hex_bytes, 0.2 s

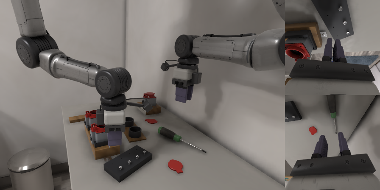R 154 188 596, 0 100 0, 63 0 78, 30. L -69 283 455, 1 100 0, 20 0 -98, 7. Base. Camera 372, 1 30 95, 100 -4 0

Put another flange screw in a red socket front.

800800800800800800AD7744673680813810A87FFF800800800
